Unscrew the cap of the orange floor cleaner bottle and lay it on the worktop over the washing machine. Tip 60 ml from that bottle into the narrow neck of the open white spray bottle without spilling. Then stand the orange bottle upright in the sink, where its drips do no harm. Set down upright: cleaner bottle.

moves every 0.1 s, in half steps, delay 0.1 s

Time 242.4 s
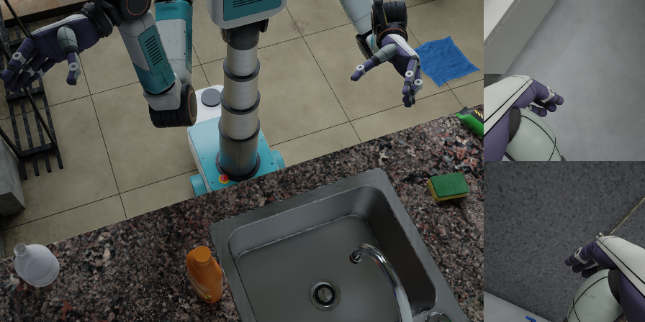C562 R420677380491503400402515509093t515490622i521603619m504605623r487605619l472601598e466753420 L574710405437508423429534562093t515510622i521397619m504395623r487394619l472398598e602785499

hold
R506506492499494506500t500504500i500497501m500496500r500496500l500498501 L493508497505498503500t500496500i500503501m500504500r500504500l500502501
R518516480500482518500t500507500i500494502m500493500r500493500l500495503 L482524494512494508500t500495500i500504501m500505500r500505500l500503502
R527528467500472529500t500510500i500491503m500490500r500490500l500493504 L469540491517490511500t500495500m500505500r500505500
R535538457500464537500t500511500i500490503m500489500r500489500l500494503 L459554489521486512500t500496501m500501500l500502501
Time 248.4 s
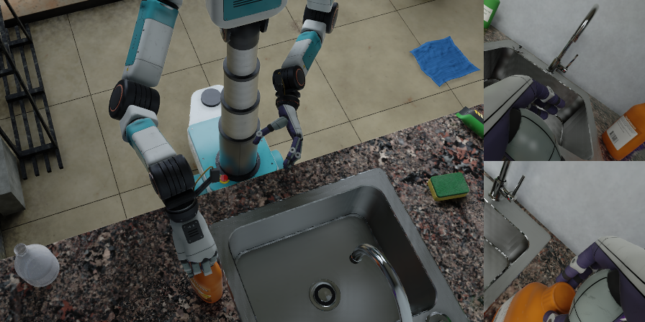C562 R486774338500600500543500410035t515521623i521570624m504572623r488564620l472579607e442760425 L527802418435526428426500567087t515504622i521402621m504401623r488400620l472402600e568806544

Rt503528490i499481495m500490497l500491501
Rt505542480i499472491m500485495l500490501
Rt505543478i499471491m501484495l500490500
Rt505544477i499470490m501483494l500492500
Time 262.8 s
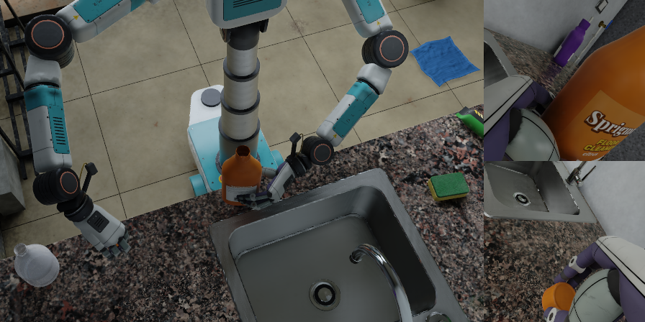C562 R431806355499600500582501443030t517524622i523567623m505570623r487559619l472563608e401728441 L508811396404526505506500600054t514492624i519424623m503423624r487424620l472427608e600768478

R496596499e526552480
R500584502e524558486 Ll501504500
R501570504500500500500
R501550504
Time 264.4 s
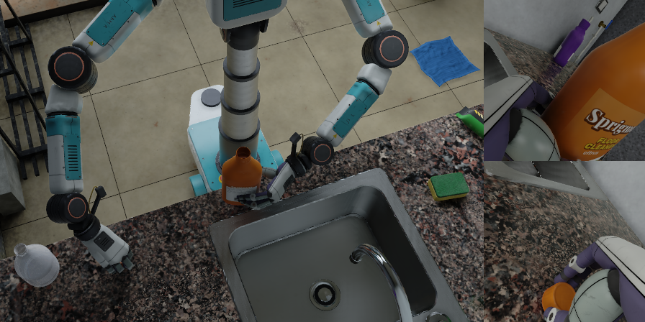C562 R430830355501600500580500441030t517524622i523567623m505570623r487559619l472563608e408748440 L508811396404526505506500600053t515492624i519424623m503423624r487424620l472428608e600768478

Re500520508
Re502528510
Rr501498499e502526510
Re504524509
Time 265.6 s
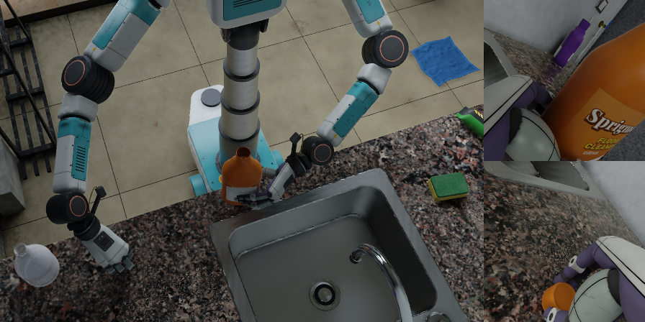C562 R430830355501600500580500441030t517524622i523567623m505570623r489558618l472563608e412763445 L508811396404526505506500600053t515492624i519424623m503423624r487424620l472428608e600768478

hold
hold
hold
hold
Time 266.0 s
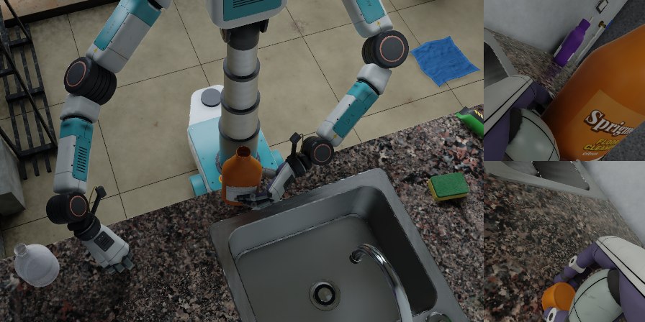C562 R430830355500600500580500441030t517524622i523567623m505570623r489558618l472563608e412765445 L508811396404526505506500600053t514492624i519424623m503423624r487424620l472427608e600768478

R500494502
Ll501504500
hold
hold
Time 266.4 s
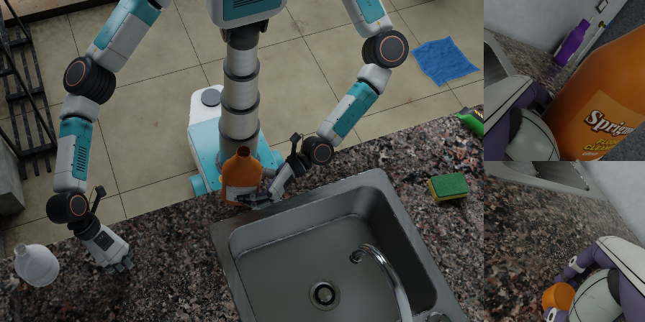C562 R430829355500600500580500441030t517524622i523567623m505570623r489558618l472563608e412764445 L508811396404526505506500600053t514492624i519424623m503423624r487424620l471427608e600768478

Rt505542479m500483493r500498500
R500504502t502522493i498486496m500491497r500499500
R500506500t500499500i500501500m500501500r500500499
Rr500501500l500501500
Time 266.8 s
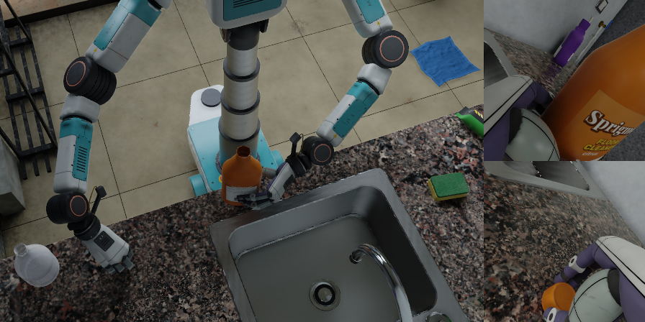C562 R430830355501600500580500441033t517522622i523568623m505571623r488559618l472563608e413765445 L508811396404526505506500600053t514492624i519424623m503423624r487424620l471427608e600768478

Rm500501500
Rt500501500i500500499m500501500r500502500l500502500
Rt500500499i500501500m500501500r500502500l500503500
Rt500496499i500505500m500505500r500506500l500506500
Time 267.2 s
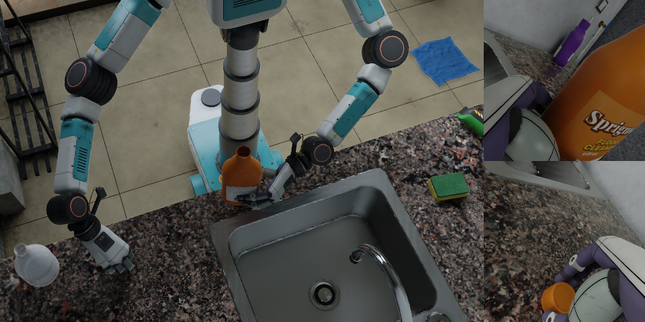C562 R430830355500600500580500441036t517521622i523570623m505573623r488560618l472565608e413765445 L508811396404526505506500600053t514492624i519424623m503423624r487424620l471427608e600768478

Rt499493499i499509500m500509499r500511500l501511499
Rt499492500i499512499m499511499r500516501l500513499
Rt499492501i498514499m499511500r500523500l500513498
Rt499492501i497515499m499510500r500521500l500512497
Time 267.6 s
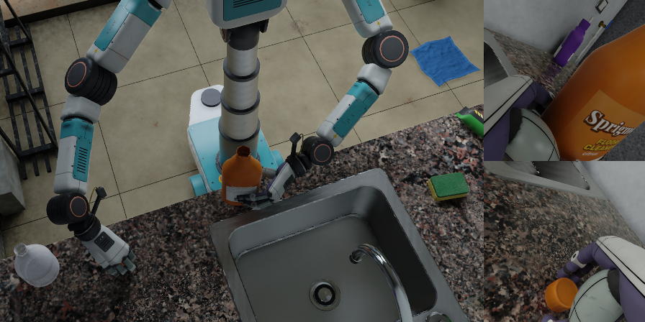C562 R430830355500600500580500441055t516513622i522582623m504584623r488576619l472579607e413765445 L508811396404526505506500600053t514492624i519424623m503423624r487424620l471427608e600768478

Rt499491500m500511500r499519499l500510497
Rt500490500i499508499m500511500r499511500l500509497
Rt500489500i501506499m500511500r499509501l500508497
Rt500491500i501506499m500508500r500506501l500508497
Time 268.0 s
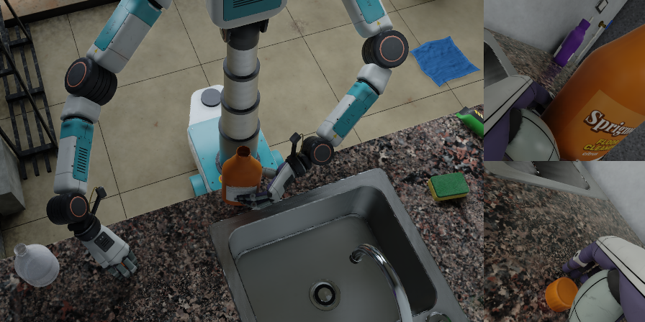C562 R430830355500600500580500441079t515502622i520594622m504597623r487595619l472591604e413765445 L508811396404526505506500600053t514492624i519424623m503423624r487424620l471427608e600768478

Rm500504500l499507497
Rm500501500
Rm500499500
Rm500498500
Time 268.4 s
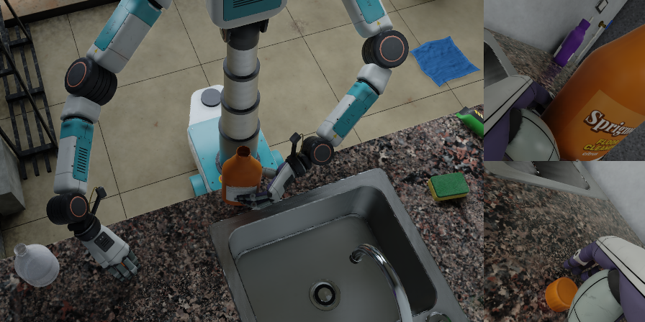C562 R430830355500600500580500441088t515496622i521598621m504599623r488599619l472598601e413765445 L508811396404526505506500600053t514492624i519424623m503423624r487424620l471427608e600768478

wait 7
R500484502
R500462502
R499436504
R501416506
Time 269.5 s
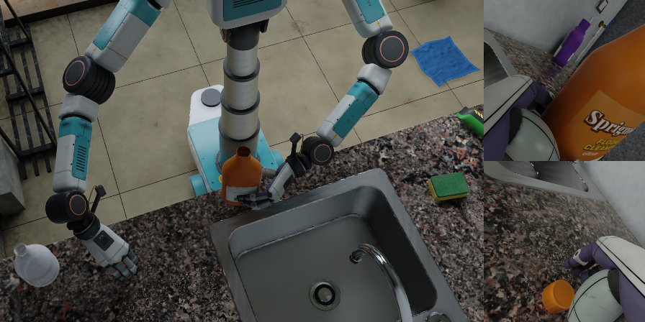C562 R430823355500600500580500441088t515496622i521598621m504599623r488599619l472598601e409762446 L508811396404526505506500600053t514492624i519424623m503423624r487424620l471427608e600768478

R508406508503504495500
R518406514506510490500
R531416526509516484500
R544428539513522476500
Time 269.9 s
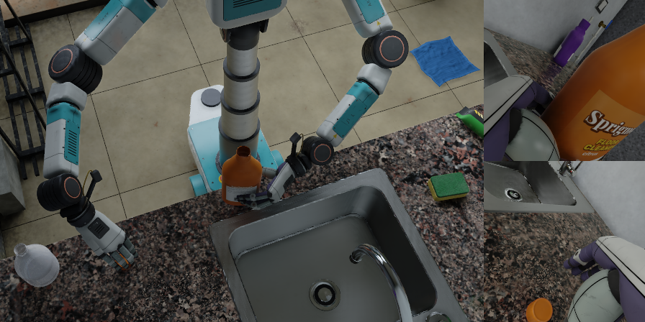C562 R433805357505600503577498436088t515496622i521598621m504599623r488599619l472598601e402756450 L508811396404526506506500600053t514492624i519424623m503423624r487424620l471427608e600768478

R556444549516528470500
R563458553519532467500e459476544
R568468556521532465500e461472544
R568468556521534465500
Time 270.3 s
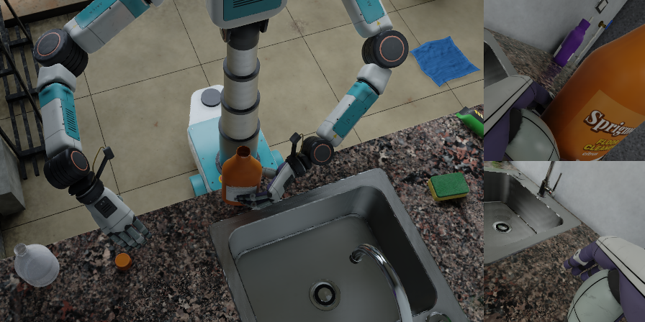C562 R449793369532594512558491419088t515496622i521598621m504599623r488599619l472598601e393750459 L508811396404526506506500600053t514492624i519424623m503423624r487424620l471427608e600768478

R567468559521534465500
R567470559519534465500
R567470559519534465500
R569472560521534465500
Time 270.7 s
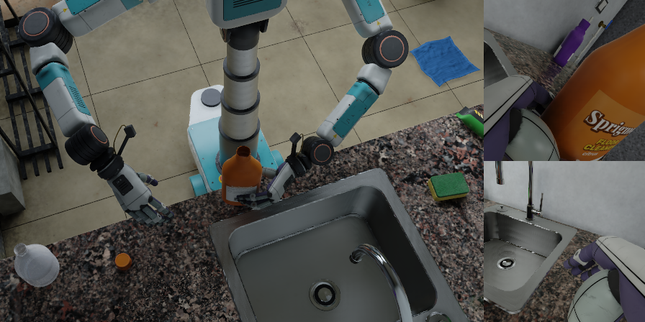C562 R462787380555583513536491407088t515496622i521598621m504599623r488599619l472598601e386740467 L508811396404526506506500600053t514492624i519424623m503423624r487424620l471427608e600768478

R571478558519532467500
R570484556517530467500e495516524
R575498549516524472500e504554519
R581516539514518478500e523596511
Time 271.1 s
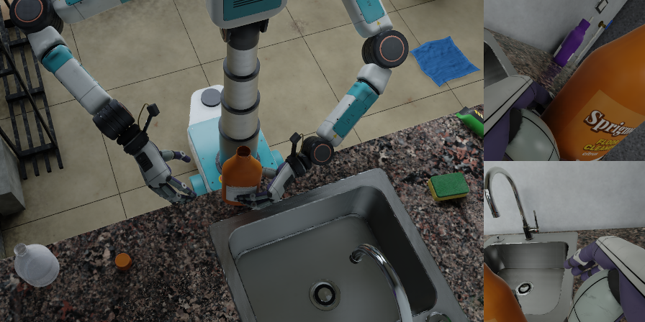C562 R481783393577564508511499401088t515496622i521598621m504599623r488599619l472598601e384742472 L508811396404526505506500600053t514492624i519424623m503423624r487424620l471427608e600768478

R583530524508512488500
R581542514503506493500
R572544510
R559540507
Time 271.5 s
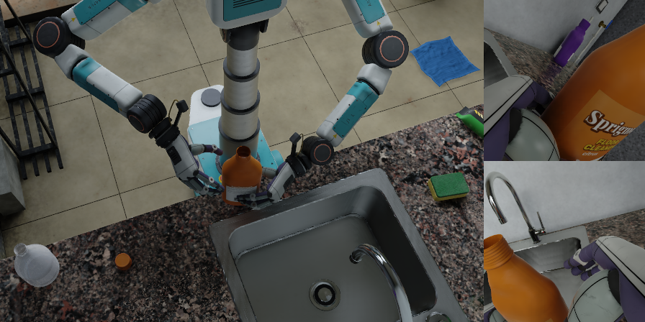C562 R498791396581558505505502400088t515496622i521598621m504599623r488599619l472598601e395767472 L508811396404526505506500600053t514492624i519424623m503423624r487424620l471427608e600768478

R544532504
R531524503
R519514504
R509504502
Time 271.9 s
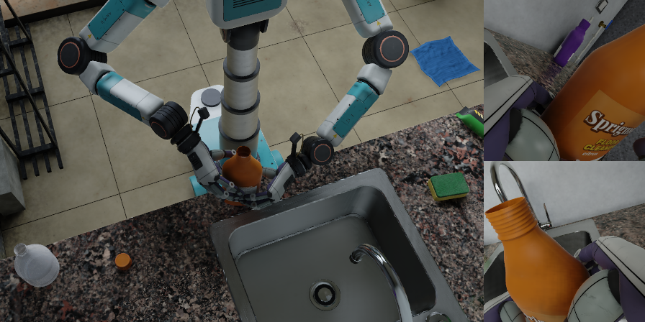C562 R506796397581558505505502400088t515496622i521598621m504599623r488599619l472598601e403776472 L508811396404526505506500600053t514492624i519424623m503423624r487424620l471427608e600768478

hold
hold
hold
hold
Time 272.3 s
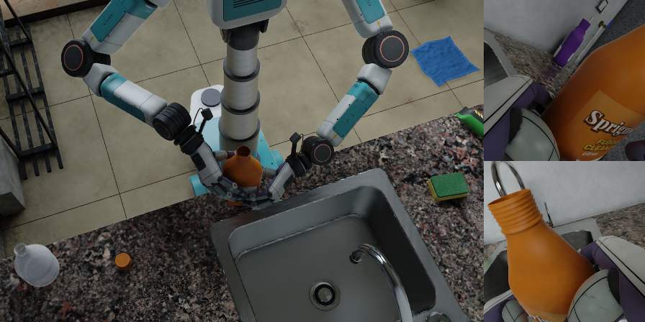C562 R506796397581558505505502400088t515496622i521598621m504599623r488599619l472598601e403777472 L508811396404526505506500600053t514492624i519424623m503423624r487424620l471427608e600768478

hold
R497500503 Lt502452481i501529493r500508499
hold
hold
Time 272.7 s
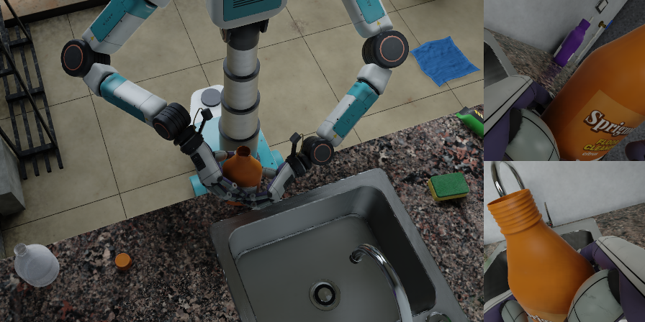C562 R506796397581559505505502400088t515496622i521598621m504599623r488599619l472598601e403777472 L508811396404526505506500600053t514492624i520424623m503423624r486424620l471427608e600768478

hold
Rt500503500i500497501m500496500r500497500l500497501
Rt500505500i500495501m500495500r500495500l500496502
Rm500495500l500497501
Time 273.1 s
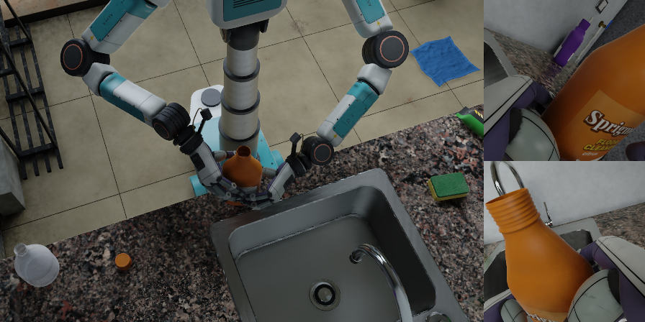C562 R506796397581558505505502400085t515498622i521597621m504598623r488598620l472596601e403777472 L508811396404526505506500600053t514492624i520424623m503423624r486424620l471427608e600768478

Rt500505500i500496501m500495500r500495500l501500500
Rt500504500m500495500r500495500l501499501
Rt500504500i500495501m500495500r500495500l500501500
Rt500503500i500497501m500495500r500495500l500499501
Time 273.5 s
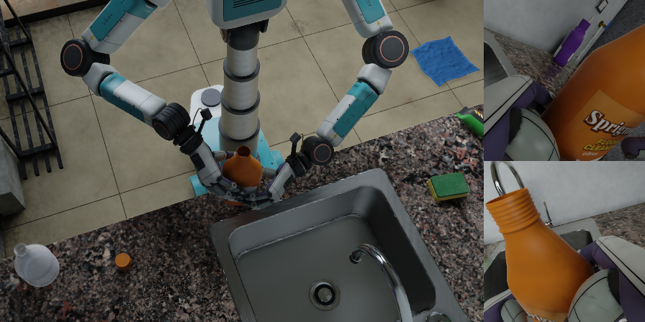C562 R506796397581558505505502400073t515504622i521592622m504591623r488591619l472594602e403777472 L508811396404526505506500600053t514492624i520424623m503423624r486424620l471427608e600768478

Rt500503500i500496501m500495500r500495500l500497501
Rt500503500i500495500m500495500r500495500
Rt500503500i500495500m500495500r500495500l500497501
Rt500503500i500496500m500495500r500495500l500500501
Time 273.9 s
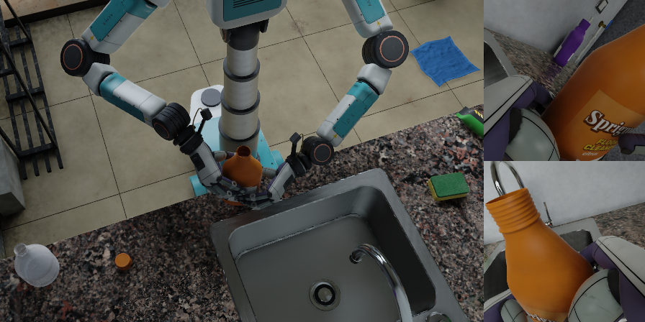C562 R506796397581558505505502400065t515507622i521586623m504586623r488586619l472591603e403777472 L508811396404526505506500600053t514492624i520424623m503423624r486424620l471427608e600768478

Rt500503500i500495500m500495500r500495500l500501500
Rt500503500i500494500m500495500r500495500l500501500
Rt499500500m499500500r500495500l500497501
R500498502t500508499i500496500m500498499l500495502
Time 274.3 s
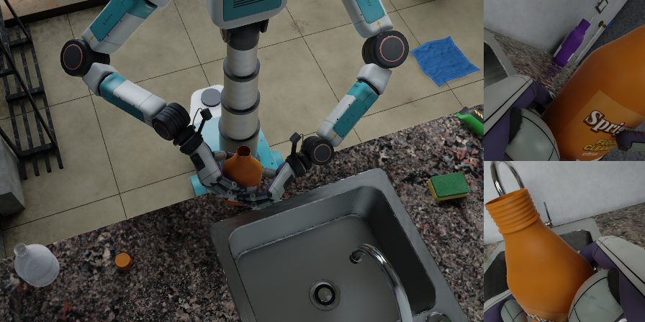C562 R506796397581558505505502400058t515508622i521581623m504582623r488580620l472591603e403777472 L508811396404526506506500600053t514492624i520424623m503423624r486424620l471427608e600768478

Rt502528495i500487499m500493498l500492503
Rt504544487i499477497m501487497r500494499l500491503
Rt504547484i499474496m500485497r500493499l500491502
Rt504547483i499471495m500483497
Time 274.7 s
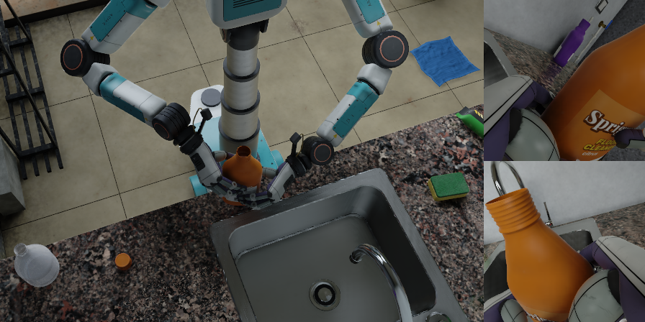C562 R506796397581558505505502400055t515512622i521581623m504581622r487580620l472583606e403776472 L508811396404526506506500600053t514492624i520424623m503423624r486424620l471427608e600768477

Rl500495501
Rr501492499
Rt504546482m501483496
R500498500500502500500
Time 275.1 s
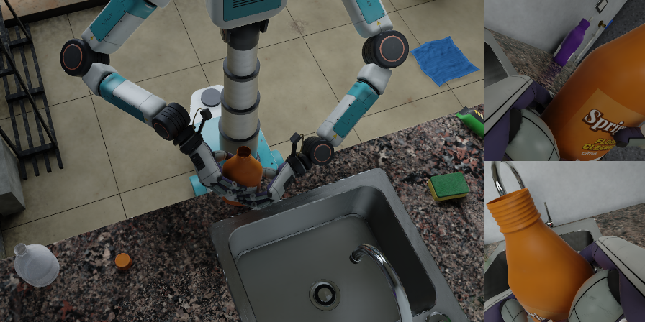C562 R506796397581558506505502400054t516512623i521581623m503581623r487580619l472577607e403776472 L508811396404526506506500600053t514492624i520424623m503423624r486424620l471427608e600768477

Lr501509498l500505500
hold
Lt500473495i501515498m501511498r501505499l500502500
Lt500501500i499500500m501500500r500500501l501500500
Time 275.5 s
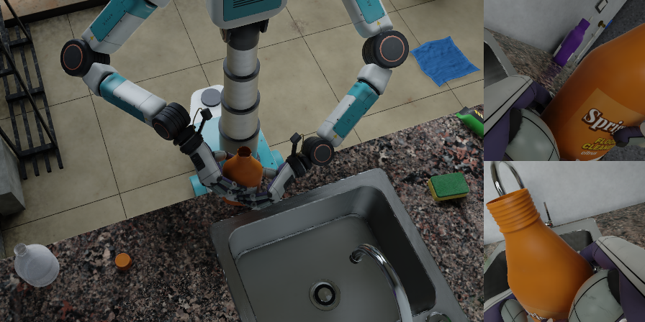C562 R506796397581558505505502400054t516513623i521581623m504581623r488580619l472576607e403776472 L508810396404526506506500600053t514491624i520424623m503423624r486424620l471427608e600768477

Li500499500m500499500r500499500l501499500
hold
Lt501500500i501500500m500500499r500499500l501499500
Li500499500m500499500r500499500
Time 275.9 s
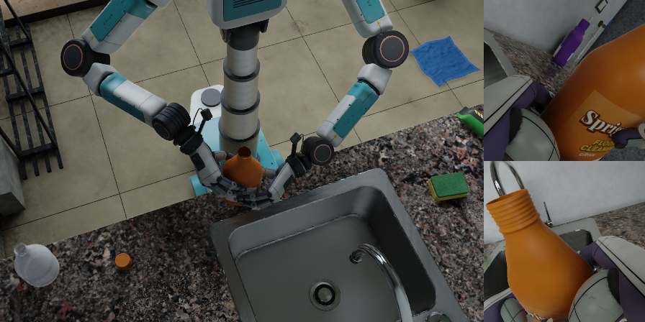C562 R506797397581559505505502400054t516512623i521581623m504581623r488580619l472576607e403777472 L508810396404526506506500600058t512494624i520421623m503421624r486422620l471425608e600768477

Lt502503499i500496500m500496500r500495500l501497500
Lt503502498i501492500m501493499r501494499l501490498
Lt502500498i501490499m501491499r501492499l501489497
Lt501500499i501490499m501491499r501491499l501490497
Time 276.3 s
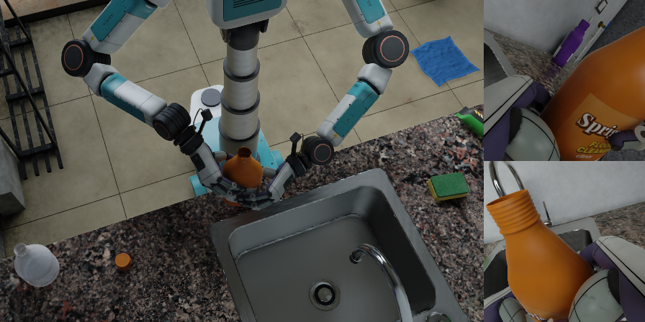C562 R506797397581559505505502400054t515512623i520581623m503581623r487580619l472576607e403777472 L508810396404526506506500600066t515496622i520415623m503416623r486417620l472419607e600768477

Lt500502500i500491498m500491500r501490500l500491497
Lt500506500i500491498m500490500r501490500l500491497
Rt503547481 Lt500508500i500490497m500489500r501490500l499491496
Lt500510500i500491497m500489500r500489500l500491496
